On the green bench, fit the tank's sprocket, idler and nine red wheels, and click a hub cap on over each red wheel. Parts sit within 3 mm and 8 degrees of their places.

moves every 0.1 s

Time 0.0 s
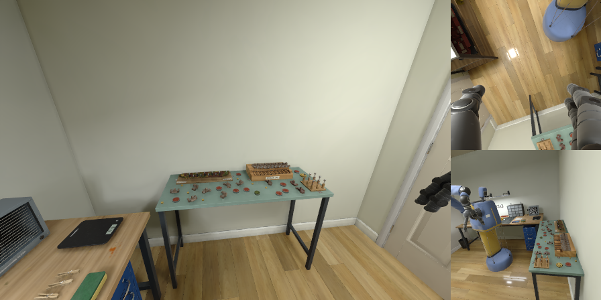C519 R659567326500600500405500532153t500408677i515590678m485590678e652460215 E518519

R498498499
R499499499
hold
Re505499502
R498499500e506497503
Re507495503
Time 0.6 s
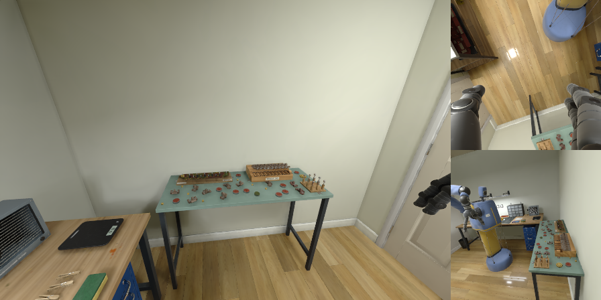C519 R659570326500600500405500531153t500408677i515590678m485590678e652462216 E518519

Re508495503
Re509494503
Re509493503
Re510492503
Re511491504
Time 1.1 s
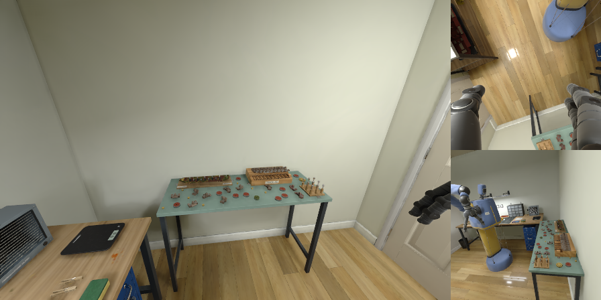C519 R658579326500600500405500532153t500408677i515590678m485590678e656466217 E518519

Re511491504
Re510491504
R499499499e510491505
Re510491505
Re510490505
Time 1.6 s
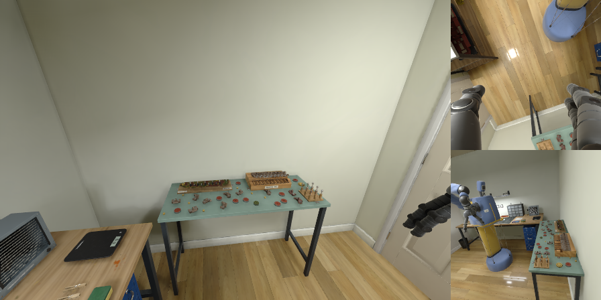C519 R658589326500600500405500532153t500408677i515590678m485590678e660470219 E518519

Re510490505
Re510490506
Re509490506
Re508491505
Re508494504
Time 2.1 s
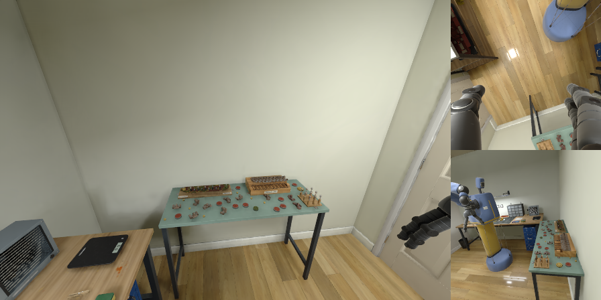C519 R658601326500600500405500532153t500408677i515590678m485590678e664474222 E518519

Re507495504
R498497499e506495503
Re505497503
hold
Re503500502
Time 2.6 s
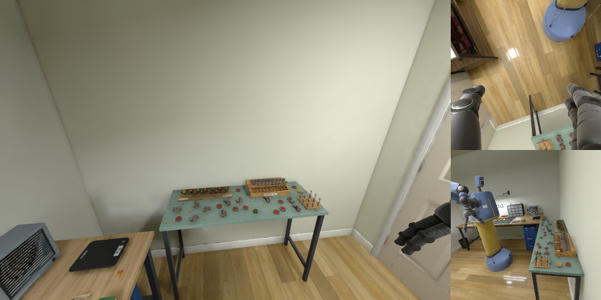C519 R658607326499600500405500532153t500408677i515590678m485590678e666477223 E518519

hold
hold
hold
hold
hold
B502500501
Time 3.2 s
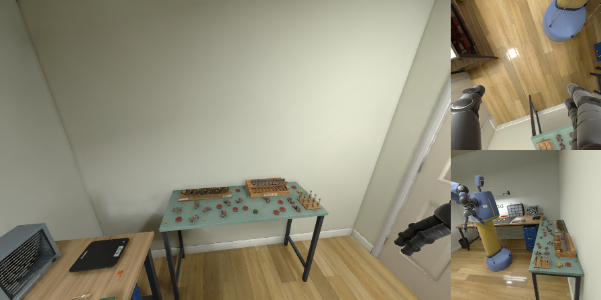C519 R658607326499600500405500532153t500408677i515590678m485590678e666477224 E518519

B506500503
B511501506
B517502509
B523502512
B529503514
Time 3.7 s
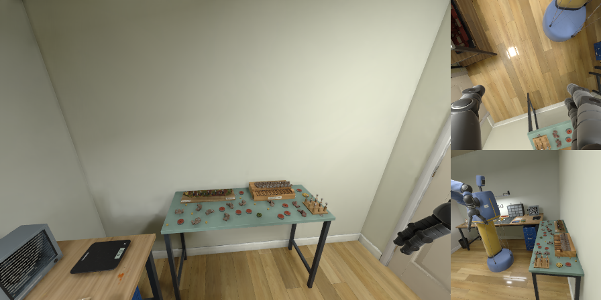C519 R658607326500600500405500532153t500408677i515590678m485590678e666478225 E518519

B533503517
B537503519
B542504522
B545505524
B548505526
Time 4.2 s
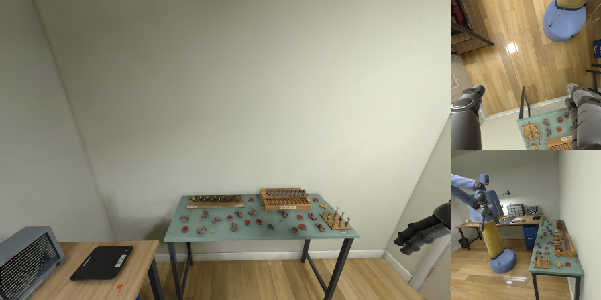C519 R658607326499600500405500532153t500408677i515590678m485590678e665477220 E518519

B551505527
B554506528
B555506529
B557506529
B557506530
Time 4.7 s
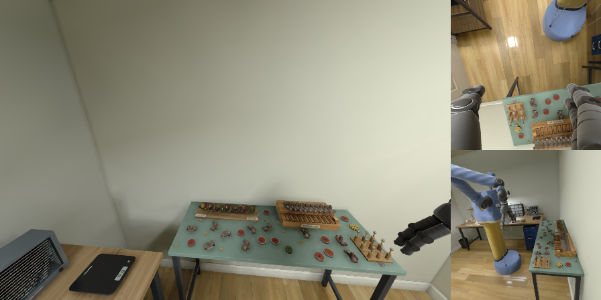C519 R658607326500600500405500532153t500408677i515590678m485590678e665477219 E518519

B556506530
B556506530
B555506528
B552505527
B551505526
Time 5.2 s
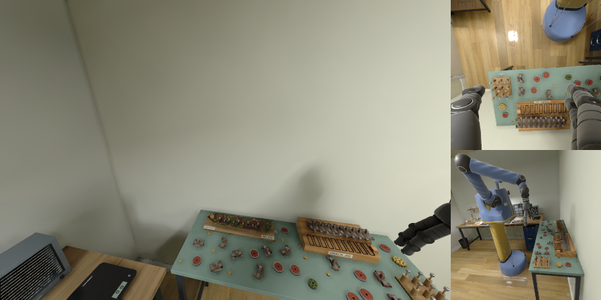C519 R658607325500600500405500532153t500408677i515590678m485590678e665477219 E518519

B548505525
B544505523
B539504521
B535503518
B531503516
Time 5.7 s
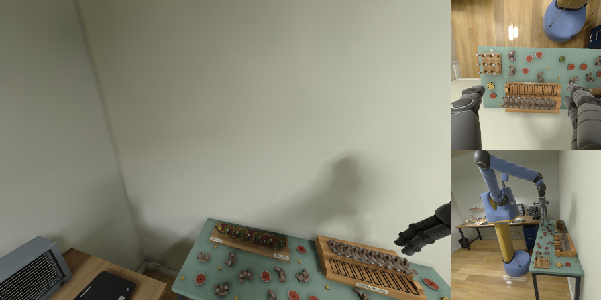C519 R658607325500600500405500532153t500408677i515590678m485590678e665477220 E518519

B526503514
B521502511
B516501508
B510501505
B504500502
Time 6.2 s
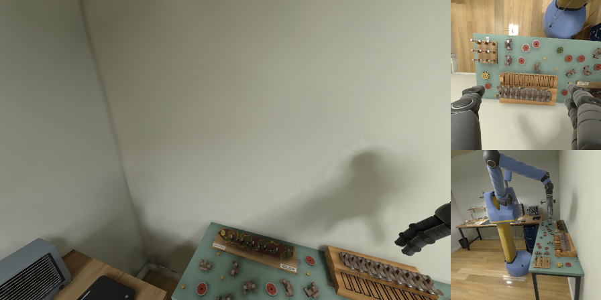C519 R658607325500600500405500532153t500408677i515590678m485590678e666477222 E518519

hold
hold
hold
hold
E499501
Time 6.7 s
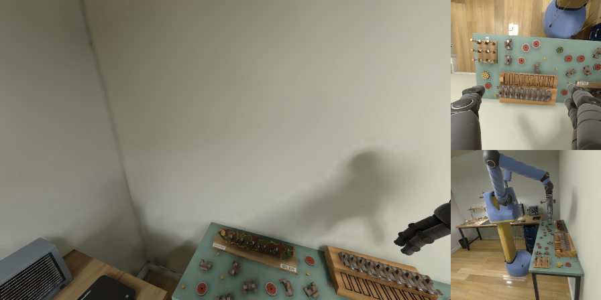C519 R658607326500600500405500532153t500408677i515590678m485590678e666477224 E518519

E485516
E459544
E429578
E405604
E396614
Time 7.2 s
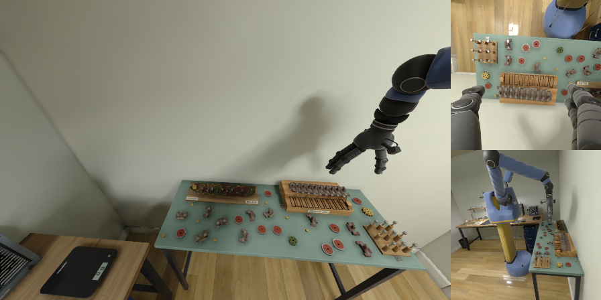C538 R622600370500600500400500502153t500408677i515590678m485590678e659470275 E501538

E405604
E431576
hold
hold
hold
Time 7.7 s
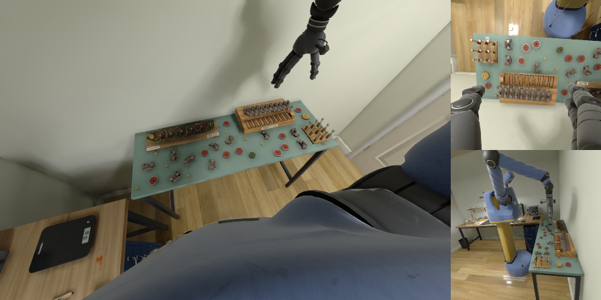C557 R575593404500600500404500473153t500408677i515590678m485590678e638463324 E484557

hold
hold
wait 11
R502501500t500508500i500492500m500492500
R505505501501499500500t500512500i500488500m500488500
R508509503501498500500t500511500i500489500m500489500
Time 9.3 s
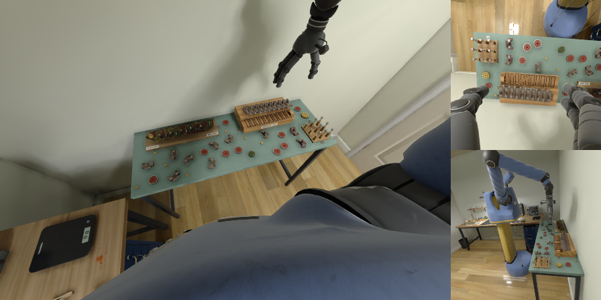C557 R576595405500600500404500472140t500418677i515580679m485580679e639464324 E484557

R511511504500498500500t500509499i500490499m500490499
R514515506500497500500t500506499i500489499m500489499
R517519508500496500500t500506500i500489500m500489500
R520522509500495500500t500506500i500488500m500488500
R521523510501495499500t500507500i500488500m500488500
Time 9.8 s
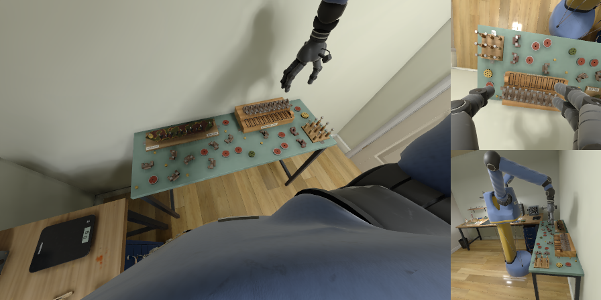C557 R586606410499600499406499465112t500429677i515563678m485563678e641469327 E484557

R521523510501495499500t500508500i500488500m500488500
R520523509501494500500t500509500i500488500m500488500
R521523509501493500500t500509500i500488498m500488498
R521523509500493500500t500509500i500488493m500488493
R520523510500493499500t500509500i500489489m500489489
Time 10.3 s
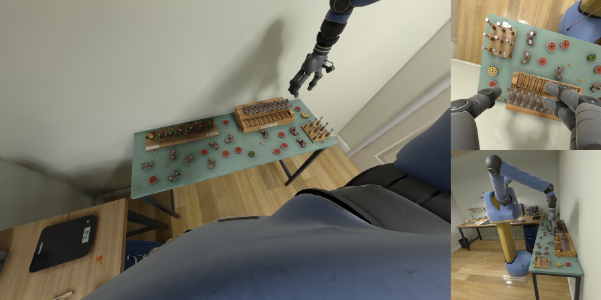C557 R597619416499600499411499454078t500442677i515543673m485543673e643476331 E484557

R521523510501492499500t500510500i500495493m500495493
R520523510501492500500t500510498i500498495m500498495
R521523509501493500500t500512490
R521523510501493500500t500508494i500498499m500498499
R520524509501492500500t500506502i500495498m500495498
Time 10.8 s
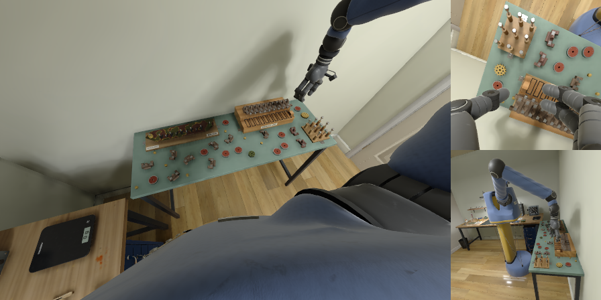C557 R608632421499600499418499443058t500458670i515539666m485539666e644483336 E484557

R520523509501492500500t500501498i500500499m500500499
R521523509501493499500t500503497i500499500m500499500
R520524510501493499500t500506494i500497499m500497499
R519524510501493500500t500500496i500501501m500501501
R520524509501493500500t500498497i500503501m500503501
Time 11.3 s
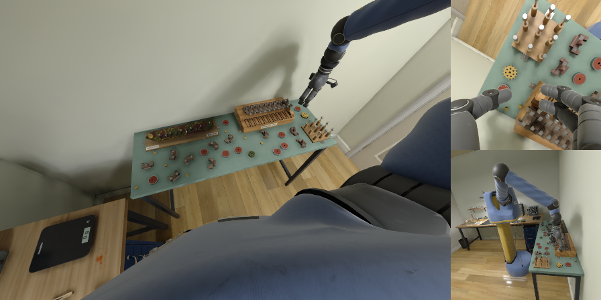C557 R620647428499600500428499431051t500462666i515536666m485536666e643490342 E484557

R520524508500494500500
R520524509501494500500i500502500m500502500
R519524509501494499500
R517522508501495499500
R514520507501496500500
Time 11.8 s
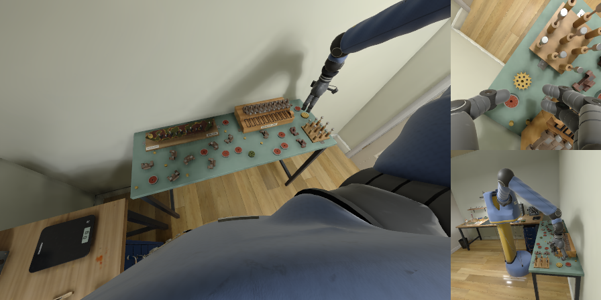C557 R630661433500600499436499423056t500460665i515539666m485539666e641499348 E484557

R511517504501497500500
R508514503
R505510502501499500500
R503506501
R501503499
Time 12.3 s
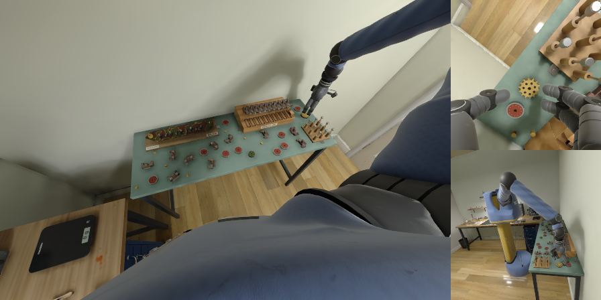C557 R634668435499600500438500422056t500460665i515539666m485539666e641505351 E484557

R500501499
R500500499
hold
hold
R499498498
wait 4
R499497498
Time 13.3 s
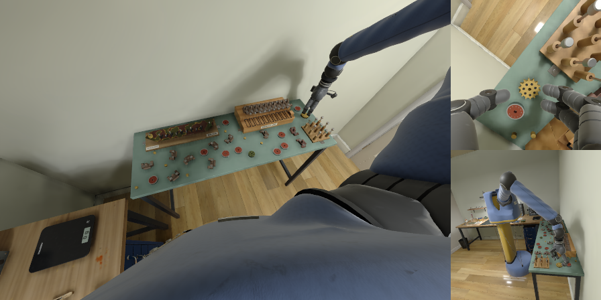C557 R634669435499600500438500422056t500460665i515539666m485539666e641505351 E484557

R498496498
hold
hold
hold
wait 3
R498505498
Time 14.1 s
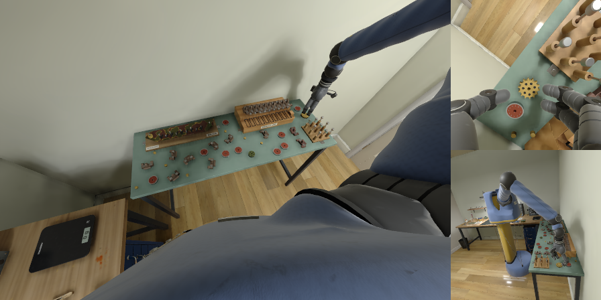C557 R634668435499600500438500422056t500460665i515539666m485539666e641505351 E484557

R496511497
R496514497
R495514498t500502497i500496495m500496495
R497513498i500499500m500499500
R499512498t500504498i500498500m500498500
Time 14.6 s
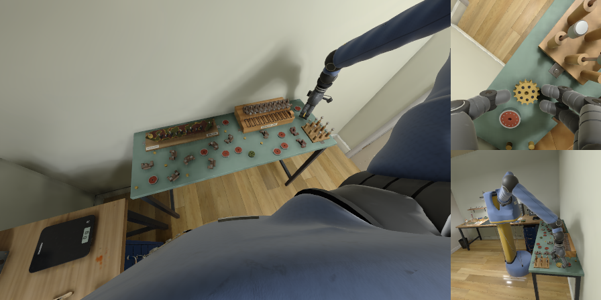C557 R632676434500600500438500422052t500462663i515536664m485536664e640510354 E484557

R500510498t500501498i500501500m500501500
R499508499t500500501i500498498m500498498
R499504500t500498500i500498495m500498495
R499502499t500503497i500496496m500496496
R499503498i500496498m500496498
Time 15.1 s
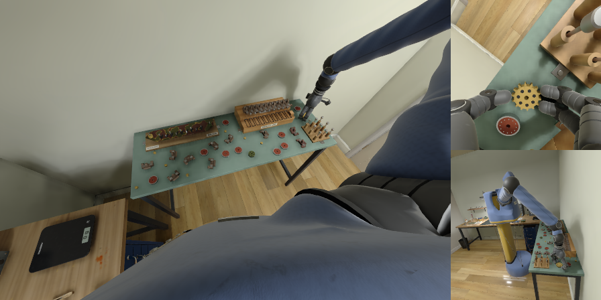C557 R632681434500600500438500422047t500464660i515534660m485534660e640513356 E484557

Rt500500501i500496499m500496499
R500501499i500498499m500499499
Rt500503501i500497499m500498499
Rt500505500i500496498m500496498
Rm500495499
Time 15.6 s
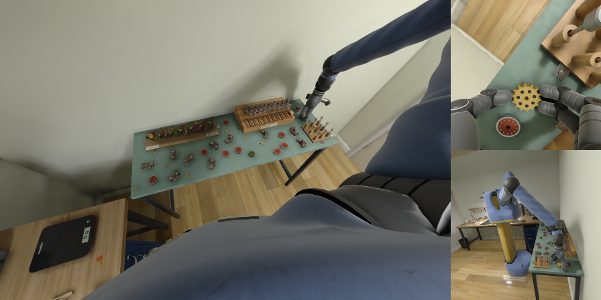C557 R632681435500600501438500422045t500465659i515532659m485532659e640513356 E484557

R499499498499499500500t500505499i500495499m500495499
R499492498m500495499
R498482498i500495499
R495467498t500506498
R492454496
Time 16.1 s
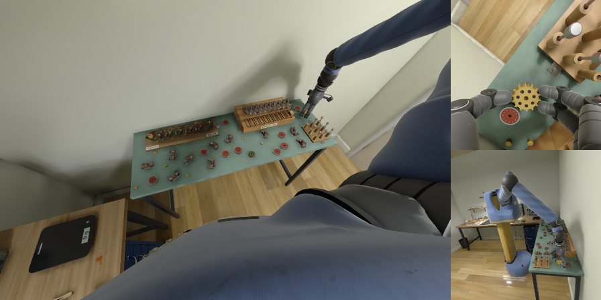C557 R631672434500600500438500421045t500465660i515532660m485531660e640508353 E484557

R490447491
R489446487
R493448482500500500500e515478475
R499452478500499500500e530494466
R508459473500498500500e542510459
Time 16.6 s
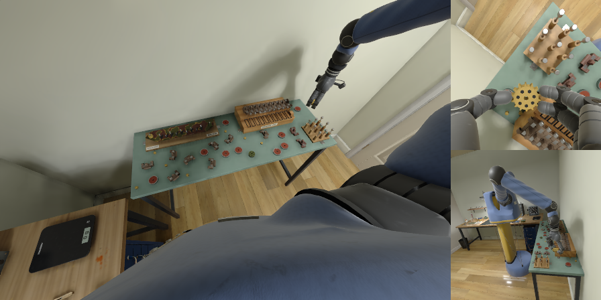C557 R628647427500600501439501421045t500465660i515532660m485531660e650494338 E484557

R514465469499498501500e546522456
R514473469499498501500e543528458
R510481472499497501500e534530467
R508486474499497501500e527528472
R507488475499497501500e521522475
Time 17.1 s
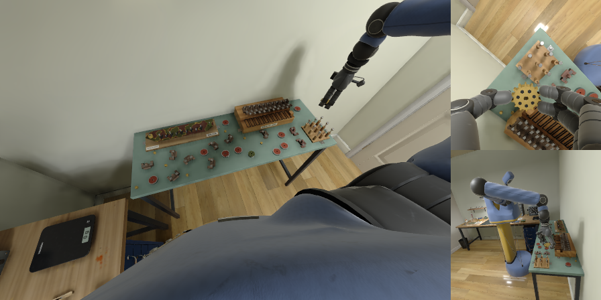C557 R634634412497600503443500418045t500465660i515532660m485531660e671508315 E484557

R505490476499497502500e516517478
R502493478499497502500e513515482
R499496480499498502500e509510486
R498498481499497502500e507504487
R498497482499497502500
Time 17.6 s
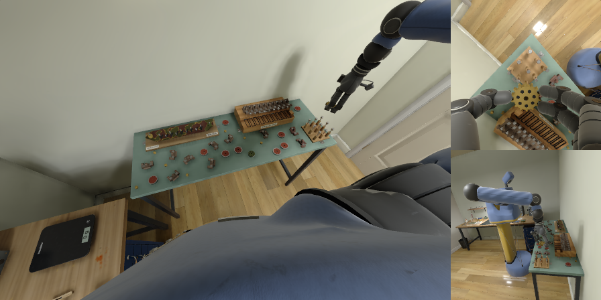C557 R635632402493600502447498415045t500465660i515532660m485531660e679514303 E484557

R497497481500497502500
R496498480500497502500
R491500479500496504500
R485502477499495505500
R482504475499494505500
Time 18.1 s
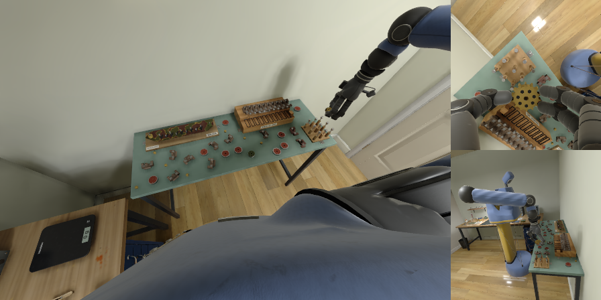C557 R630633391486599501455494411045t500465660i515532660m485531660e682517294 E484557

R477505476500493505500
R466509476501491507500
R456512477500489509500
R451512481500488508500
R448511487501489507500
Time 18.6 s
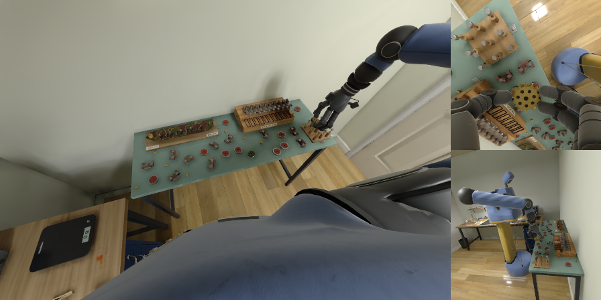C557 R609638380474597498473491404045t500465660i515532660m485531660e684519292 E484557

R447509491501489507500
R449506493501490507500
R457503496500492505500
R465502498500493503500e497575515
R467502499500494503500e492568517
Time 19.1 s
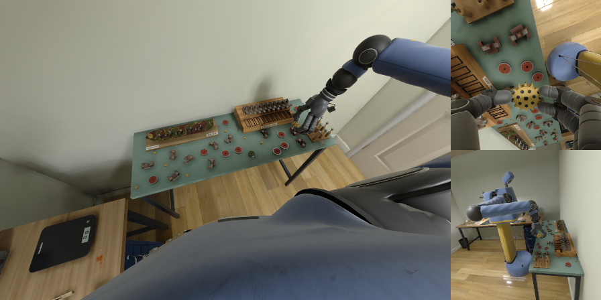C557 R587641377466594495489490401045t500465660i515532660m485531660e685550298 E484557

R466500500501494503500e488560519
R468500499500495502500e486550520
R473499500500495501500e488530518
R473499500501495501500e490515517
R473499500501496501500e491508516
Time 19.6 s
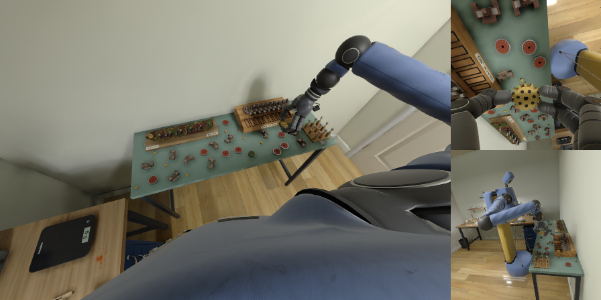C557 R571642378463593492499491400045t500465660i515532660m485531660e679572309 E484557

R472498500500496502500e490505518
R472497501500496502500e490505518
R471497502500496502500e489505519
R471497502500496501500e488502521
R467496502500496501500e485503524
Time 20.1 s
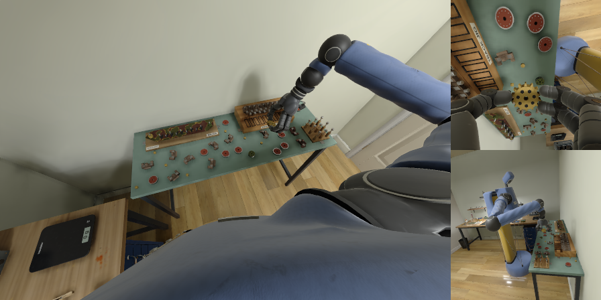C557 R555641379462592489507491401045t500465660i515532660m485531660e672575320 E484557

R464496502501495501500e483503526
R462495502501495501500e481501528
R459494503500495501500e478501531
R457493503500496501500e474500533
R451493503500495500500e469498538
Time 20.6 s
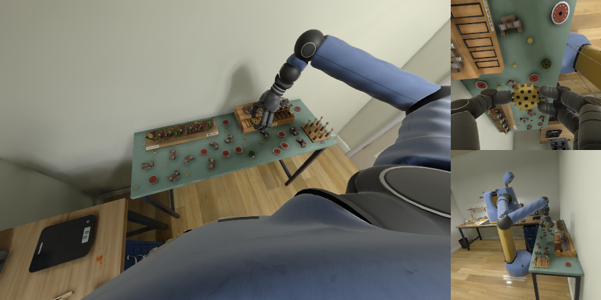C557 R534639381462591486516492402045t500465660i515532660m485531660e660577338 E484557

R447491504500495500500e463494542
R444490504499496499500e459493543
R444490503499496499500e456491542
R444490501500496498500e455487540
R445490501500498497500e452487538
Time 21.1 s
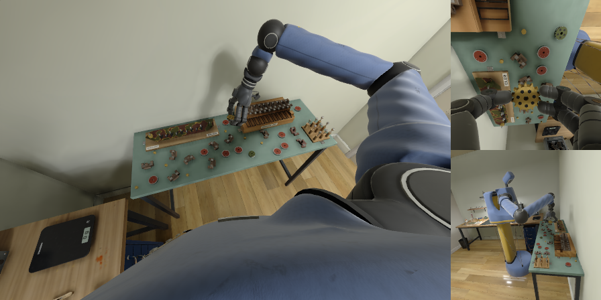C557 R504635383465592482523490403045t500465660i515532660m485531660e636572362 E484557

R445490500500499497500e449486536
R446490500500499497500e451476533
R446490499500499496500e450463531
R445490498500500495500e446454529
R444492496501501495500
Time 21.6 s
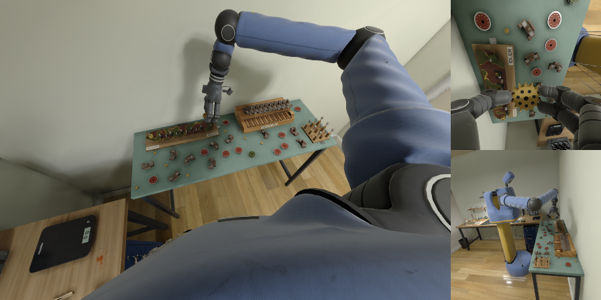C557 R475631383473594481523487404045t500465660i515532660m485531660e607556381 E484557

R444492495501502495500
R444494494501503494500e437433517
R443494494502503494500e432409511
R439495494503504493500e421419507
R434498493503506492500e414453505
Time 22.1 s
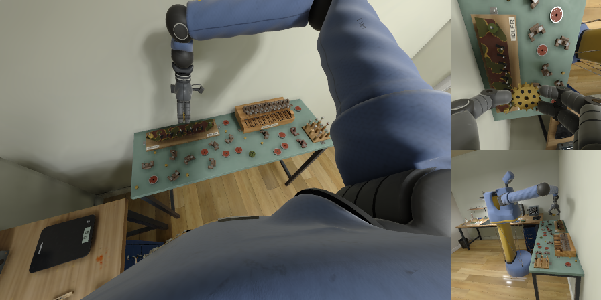C557 R450629381482597483518486403044t500465660i515532660m485531660e572530389 E484557

R436503495504506493500e420483502
R442509496504506494500e427497499
R447512498505506495500e430491494
R450514500506506495500e431487489
R449518501506507495500e431497487
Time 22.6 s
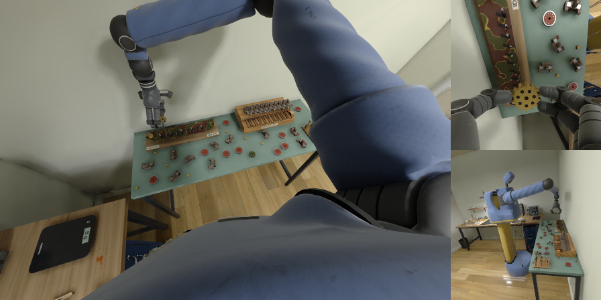C557 R418636381494599492504492400044t500465660i515532660m485531660e531521387 E484557

R448521502506507495500e431509485
R449524503506507496500e430505480
R451525504505508497500e434504477
R454525504504508498500e443515479
R456527504503506500500e452526482
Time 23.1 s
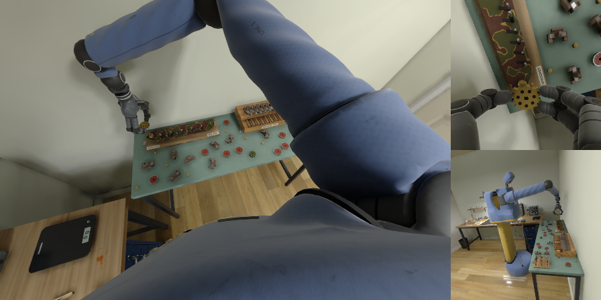C557 R392649384501600499490499400044t500465660i515532660m485531660e496524377 E484557

R465526503501505501500e463525485
R475522502501504501500e475521489
R486515501e484517493
R494510500
R498504499
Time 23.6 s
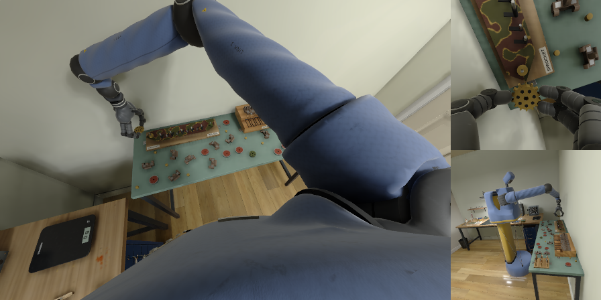C557 R382659385500600500486500401044t500465660i515532660m485531660e483533371 E484557

R500501499
hold
hold
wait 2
R501499499
hold
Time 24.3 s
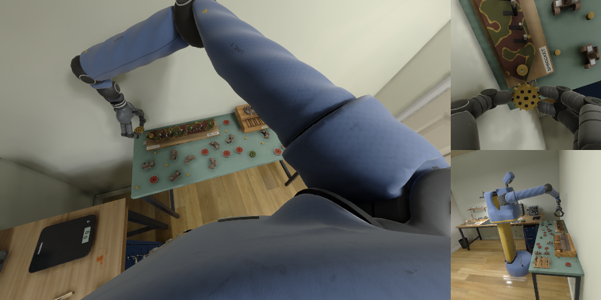C557 R382659385500600500486500401044t500465660i515532660m485531660e483534371 E484557

R501499499
hold
hold
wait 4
R502500499
R505500500
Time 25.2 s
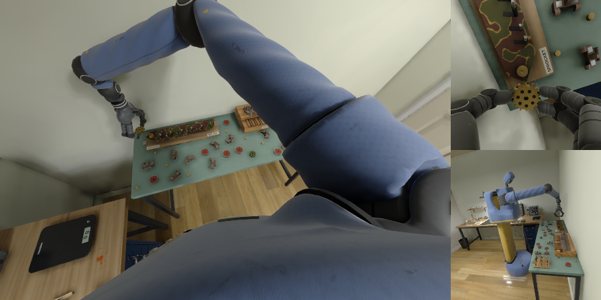C557 R383659385500600500486500401044t500465660i515532660m485531660e484534372 E484557

R508501500
R510502500
R512504500
R514505501
R514506501
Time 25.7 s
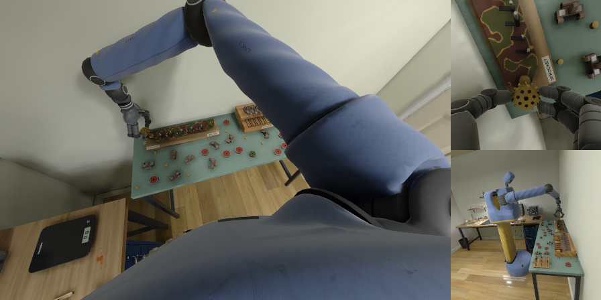C557 R389662386500600500486500401044t500465660i515532660m485531660e489534375 E484557

R511507500t500506497m500496500
R508508500
R506509500
R503507500
R500506499
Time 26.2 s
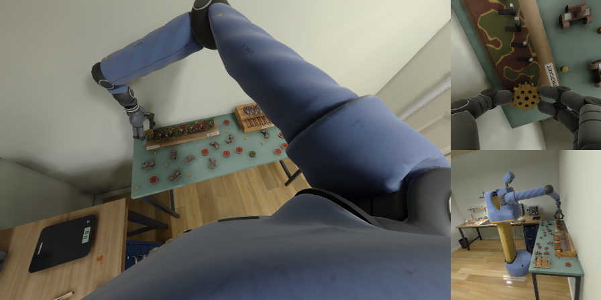C557 R392666386500600500486500401044t500466659i515532660m485532661e492537376 E484557

R499507498
R500508498
R500507499
R500505499
R500503499
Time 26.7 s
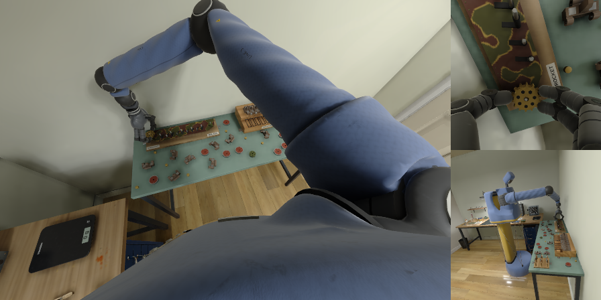C557 R392670386500600500486500401043t500466658i515531659m485531660e491540376 E484557

Rt500507498i500494500m500494499
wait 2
R500500499t500505498i500496499m500496499
R500499499t500502500i500499500m500499500
R500497499t500499500i500501500m500501500
R500494499t500498500i500502500m500502500
